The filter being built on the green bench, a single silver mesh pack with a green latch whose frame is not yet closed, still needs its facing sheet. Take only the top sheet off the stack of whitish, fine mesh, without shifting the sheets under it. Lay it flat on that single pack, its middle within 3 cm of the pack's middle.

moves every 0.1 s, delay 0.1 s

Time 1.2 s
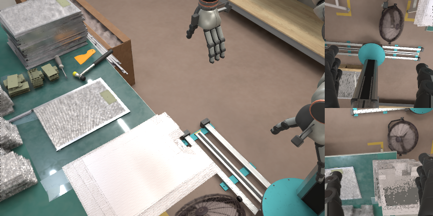C549 R533652451500600500557500418126t500425645i523574647m500574647r477574647e595575503 L582650344500600500443500582126t500576645i523426647m500426647r477426647e636608283

hold
B500497500
B500488500
B500476500
B500464500
B500454500
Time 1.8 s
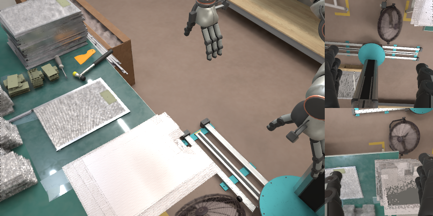C549 R528651458500600500557501418126t500425645i523574647m500574647r477574647e590575511 L577649350500600501443499582126t500576645i523426647m500426647r477426647e631608291

B500446499
B500440499
B500437500
B500436500
B500437500
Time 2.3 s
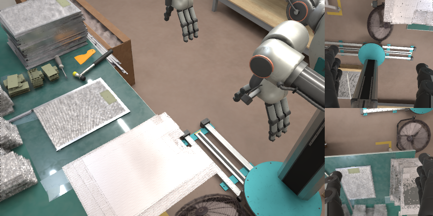C549 R509652486500600500557500418126t500425645i523574647m500574647r477574647e572575538 L558650378500600500443500582126t500576645i523426647m500426647r477426647e612608318

B500440499
B500446499
B500454500
B500463500
B500474500
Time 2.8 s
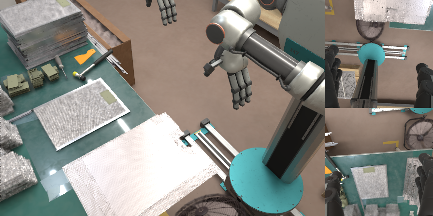C549 R493652510500600500557499418126t500425645i523574647m500574647r477574647e556575561 L541650402500600500443500582126t500576645i523426647m500426647r477426647e596608341

B500486500
hold
hold
hold
hold
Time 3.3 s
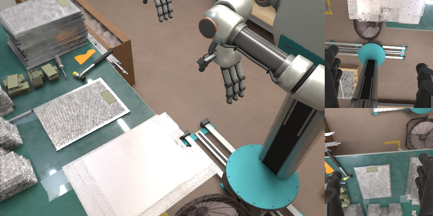C549 R492651512500600500557500418126t500425645i523574647m500574647r477574647e554575564 L540650404500600500443500582126t500576645i523426647m500426647r477426647e594608344

hold
hold
hold
hold
hold
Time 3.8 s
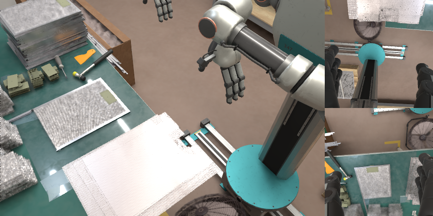C549 R491652512500600500557500418126t500425645i523574647m500574647r477574647e554575564 L540650405500600500443500582126t500576645i523426647m500426647r477426647e594608344

R500502495497501499500t500505500i500495500m500495500r500495500 L499503499499500500500
R499506491493503498500t500510500i500490500m500490500r500490500 L497506498497499501500
R499510487490505497500t500511500i500489500m500489500r500489500 L495508498497499501500
R499513482487506496500t500510499i500489499m500489499r500489499 L494510497497499501500
R499514478485507496500t500508499i500489499m500489499r500489499 L493513495495499501500
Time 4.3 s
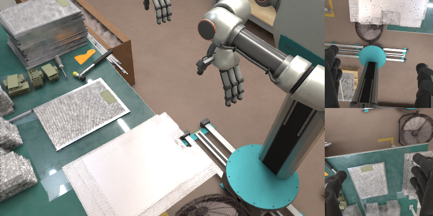C549 R491656505504598483550483415104t500437645i523559647m500559647r477559647e551582567 L538654403499600495442503581126t500576645i523426647m500426647r477426647e594609345

R500515477485508496500t500506500i500490500m500490500r500490500 L492515494494499502500
R500516476484508495500t500506500i500495500m500495500r500495500 L491517494493499502500
R500516475484507495500t500507500i500497500m500497500r500497500 L490520493493498502500
R499517475484507495500t500499500i500497500m500497500r500497500 L489520493493498502500
R499518473484508496500t500509501i500492500m500492500r500492500 L489521492493499502500
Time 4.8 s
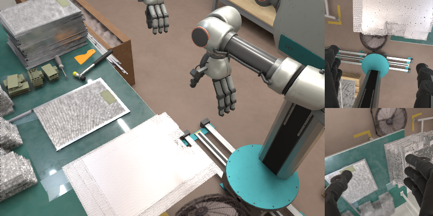C549 R491665490508588454534454418090t500443645i523551646m500551646r477551646e547597572 L532664399495598482440512579126t500576645i523426647m500426647r477426647e591611348

R500519472484508496500t500502499i500499500m500499500r500499500 L490521492493499503500
R500520471484508495500t500506500i500499500m500499500r500499500 L490521493493498503500
R500520470484508495500t500500499i500503500m500503500r500503500 L490521493493498502500
R500522468484508496500 L490521493493499502500
R500525465484508496500i500502500m500502500r500502500 L490521493494499502500
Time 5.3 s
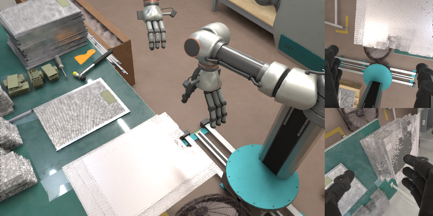C549 R490676473506570429518429432085t500447645i523550647m500550647r477550647e543615574 L526676395492595469437519575126t500576645i523426647m500426647r477426647e589614352

R500527462484508495500 L491521493494498502500
R499529459486507495500i500501500m500501500r500501500 L491521493494498502500
R499530458489506496500 L491522494494499502500
R500531458493504497500 L491522494494499502500
R500531458498502498500 L492522494495499502500
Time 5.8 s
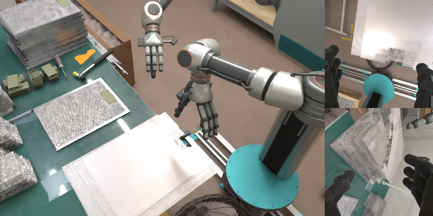C549 R490690452503554416506416446086t500447645i523551647m500551647r477551647e536644568 L522686391490591460434524571126t500576645i523426647m500426647r477426647e586619357

R500530459505499500500 L492522494496499502500
R500529461511496501500 L492522494496499502500
R499527464515494501500 L493520494496499501500
R499526467517493501500 L494517495496500501500
R499524470517494502500 L496514497497500501500
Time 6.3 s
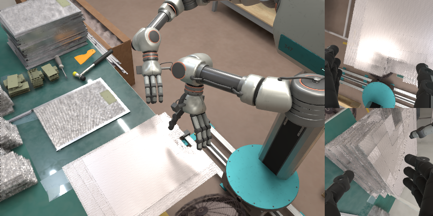C549 R489706432509570429511428431086t500447645i523551647m500551647r477551647e524661546 L518698388489587453432528568126t500576645i523426647m500426647r477426647e583625362

R499522472515494502500 L496510498498500501500
R500517479512495501500 L497508498498500501500
R500511486508497501500 L498507498
R500505493504499501500
hold
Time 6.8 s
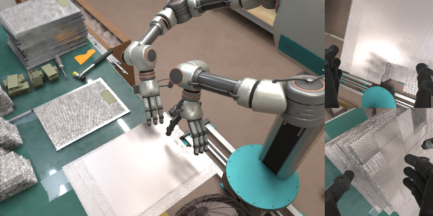C549 R489714422512582444518443420086t500447645i523551647m500551647r477551647e517663530 L516702387488586450432530567126t500576645i523426647m500426647r477426647e583627364

hold
hold
R500506500 L500506500
R500512500 L500512500
R500514501 L500515501
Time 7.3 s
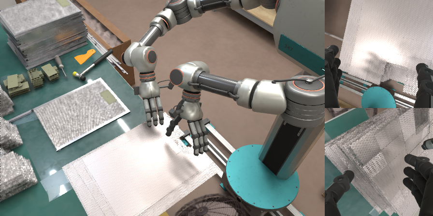C549 R489717422512582444518443420086t500447645i523551647m500551647r477551647e517664530 L516704387488586450432529567126t500576645i523426647m500426647r477426647e583629364

R501513501 L500514501
R501511501 L501511501
R500508501 L501508500
R500505500
R500504500 L500504500
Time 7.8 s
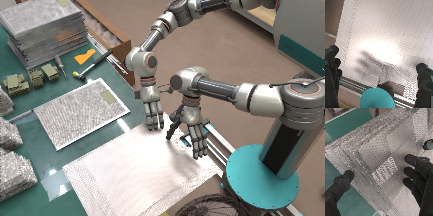C549 R489722422512582444518442420087t500447645i523551646m500551646r477551646e518666530 L516709387487586451432528567126t500576645i523426647m500426647r477426647e583631365

R498503502
R496503504
R493503508
R490502512
R489502514i500497500m500497500r500497500
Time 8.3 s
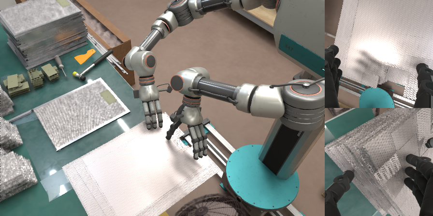C549 R486722426512582443518442420088t500447645i523553646m500553646r477553646e519666531 L516709388487586451431528567126t500576645i523426647m500426647r477426647e583631364

R489503514
R490503511
R492502508i500496501m500497501r500497501
R495499505m500496501
R498496502r500497501 L500502499t500499501
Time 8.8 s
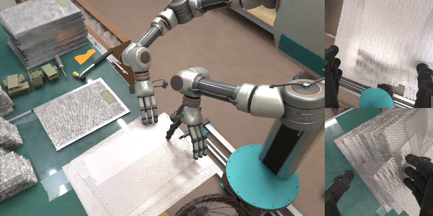C549 R483722431512582444518442420086t500447645i523551647m500551647r477551647e519665534 L516709388487586451431528567126t500576645i523426647m500426647r477426647e583631364

R499492501r500497500 L500497499
R499489500m500499500r500500499 L500492500t500498501
R500492500i500501500m500501500r500501500 L500493500
Rr500502500 Lt500500499
R500499500 Lt500501499
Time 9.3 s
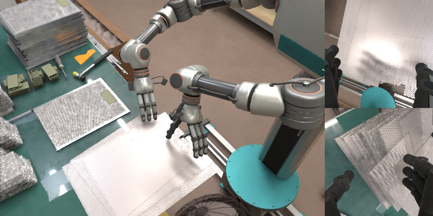C549 R483718431512582444518443420085t500447645i523550647m500550647r477550647e519663535 L516707387488586450432529567126t500575646i523426647m500426647r477426647e583630364

hold
hold
hold
R501500500497501500500t500506500i500496500m500496500r500495500 L502491500
R501500501494502499500 L505481499
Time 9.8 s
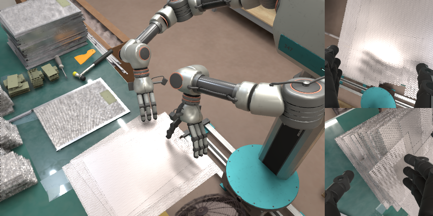C549 R483718431512581443517441421084t500448645i523550647m500550647r477550647e519664535 L517705387488586450432529567126t500576645i523426647m500426647r477426647e583629364

R502500502490503499500 L510473497
R501500502486504499500t500503500i500496500m500496500r500495500 L516469494
R502500503484504499500i500496500m500496500r500495500 L524470490
R502500502483504498500t500502500i500496500m500496500r500495500 L531474485
R502500502483505498500t500503500i500496500m500496500r500495500 L537479480
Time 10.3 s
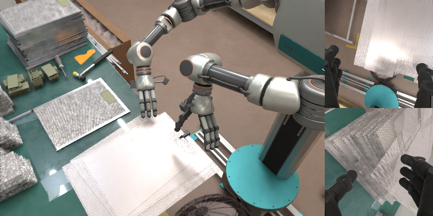C549 R484718432509564424511423437073t500453645i523544647m500544647r477542647e526669543 L527690383487586450432529567126t500576645i523426647m500426647r477426647e588618352

R502501502483505499500t500503500i500496500m500496500r500495500 L541484477
R502501502483505499500t500504500i500495500m500495500r500495500 L544486477
R502501501483505499500t500505500i500495500m500495500r500495500 L544487477
R502501501483505499500t500505500i500495500m500495500r500495500 L542487478
R502501502483505499500t500505500i500495500m500495500r500495500 L538489480
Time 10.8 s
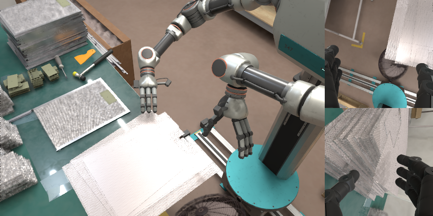C549 R484717432502537407505407463062t500458645i523537647m500537647r477535647e538682547 L550682371487586450432529568126t500576645i523426647m500426647r477426647e602609333

R502501502482505498500t500505500i500495500m500495500r500495500 L529491484
R502501501483505498500t500505500i500494500m500494500r500495500 L520494489
R502502501484504499500t500505500i500494500m500494500r500495500 L509498494
R502502501485504499500t500505500i500494500m500494500r500495500 L502500498
R501501500488504499500t500505500i500494500m500494500r500494500
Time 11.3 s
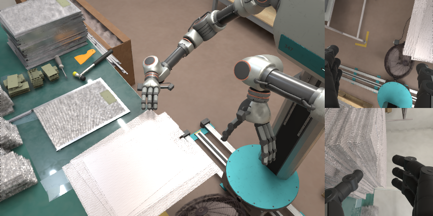C549 R485717433494505400500400495046t500465645i523529647m500528647r477527647e553698542 L559679365488586450432529567126t500576645i523426647m500426647r477426647e609607326

R501501500493503500500t500505500i500494500m500494500r500494500
R501500499496501500500t500505500i500494500m500494500r500494500
Rt500505500i500494500m500494500r500494500
R499500497500500500500t500505500i500494500m500494500r500494500
R499500496t500505500i500494500m500494500r500494500
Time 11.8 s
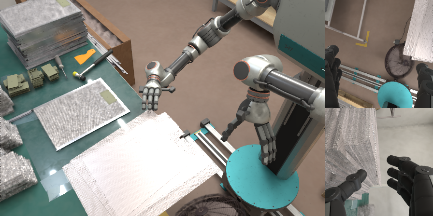C549 R485717432493500400500400500030t500472645i523520647m500520647r477519647e556701539 L559679365488586450432529567126t500576645i523426647m500426647r477426647e609607327

R500500496t500505500i500494500m500494500r500494500
R500500496t500505500i500494500m500493500r500494500
R500500496t500505500i500494500m500493500r500494500
R500500496t500505500i500493499m500493499r500494500
R500500497t500505500i500493499m500493499r500494499
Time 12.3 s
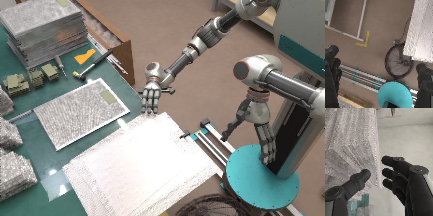C549 R485717430493500400500400500014t500479645i523511647m500510647r477510647e555702538 L559679365488586450432529567126t500576645i523426647m500426647r477426647e609607327

Rt500505500i500494500m500494500r500494500
Rt500505500i500495500m500495500r500495500
Rt500505500i500496500
Rt500505500
Rt500505500
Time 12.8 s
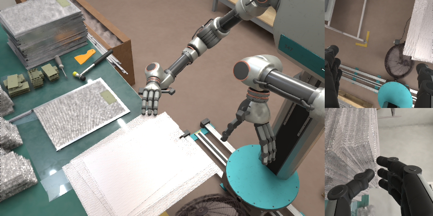C549 R485717430493500400500400500002t500485645i523505647m500505647r477505647e555702538 L559679365488586450432529567126t500576645i523426647m500426647r477426647e609607327

Rt500505500
R500499500t500505500
R499492501497500500500t500505498i500496499m500496499r500497499
R498484502493500500500t500514493i500491496m500491496r500491496
R498477503490500501500t500523487i500486493m500485493r500485493
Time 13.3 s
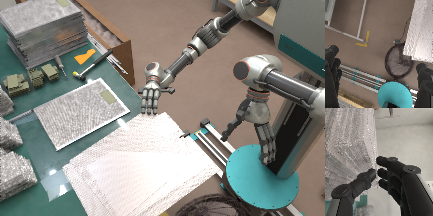C549 R485713430493495400500400505000t500489645i523504647m500504647r477504647e556702537 L559679365488586450432529567126t500576645i523426647m500426647r477426647e609607327

R498474503489500501500t500525485i500485492m500485492r500485492
R498476503490500500500t500525485i500485492m500485492r500485492
R498482502492500500500
R499491501495500500500t500524486
hold
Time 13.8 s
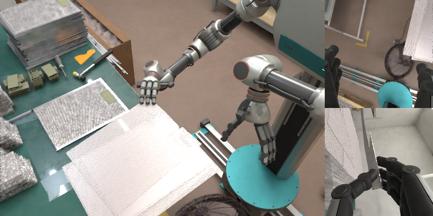C549 R484703432493480402501402520000t500490644i523503646m500503646r477503646e557704535 L559679365488586450432529567126t500576645i523426647m500426647r477426647e609607327

hold
hold
B500494500
B500483500
R499500502 B500471500
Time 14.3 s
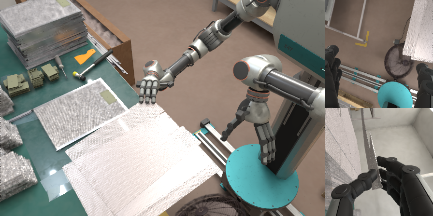C549 R482702435493480402501402520000t500490644i523503646m500503646r477503646e556704537 L557679368488586451432529567126t500576645i523426647m500426647r477426647e607607329

R498501504499500500500 B500461499
B500451499
B500444500
B501439500
B501436500
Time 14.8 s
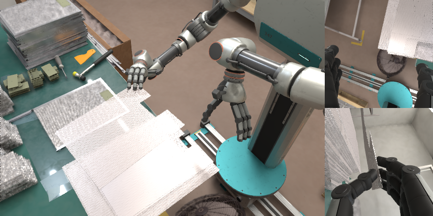C549 R465702460493479402501402521000t500490644i523503646m500503646r477503646e540704560 L540679393488586450432529567126t500576645i523426647m500426647r477426647e591607351

B500435500
B500437499
R500500501 B500441499
B500447500
B500454500
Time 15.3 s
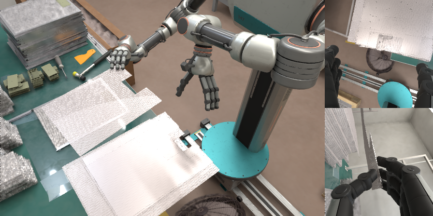C549 R446703487493479403501402521000t500490644i523503646m500503646r477503646e522704587 L521679421488586450432530567126t500576645i523426647m500426647r477426647e572607379

B500464500
B501474500
B500486500
hold
hold
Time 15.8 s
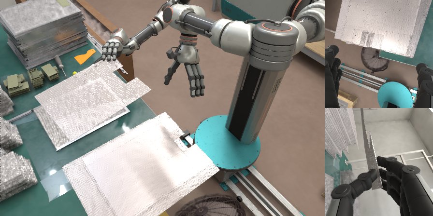C549 R441703495493479402501402521000t500490644i523503646m500503646r477503646e515704598 L515679429488586450432530567126t500576645i523426647m500426647r477426647e565607389

hold
hold
Ri500484492m500484492
hold
hold
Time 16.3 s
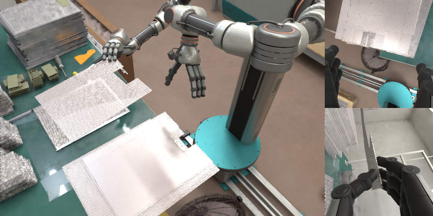C549 R441703495493479402501402521000t500490644i523503646m500503646r477503646e515704597 L515679428488586450432530567126t500576645i523426647m500426647r477426647e565607389

hold
hold
hold
R492505504
R485511508
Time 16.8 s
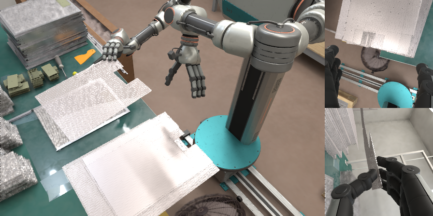C549 R440703495493479402501402521000t500490644i523503646m500503646r477503646e514704597 L516679428488586450432529567126t500576645i523426647m500426647r477426647e565607389

R478519513502501500500
R474528517504503500500
R474534520506504499500
R477538523507504499500
R480539524508505499500
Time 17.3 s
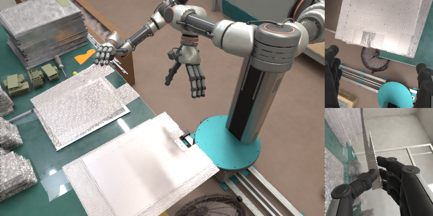C549 R426721507487488402501401512000t500490644i523503646m500503647r477503646e508702594 L516679428488586450432529567126t500576645i523426647m500426647r477426647e565607389

R482540523508505499500
R485539521510505499500
R487537518512504498500
R491533513514503497500
R495528508516502497500
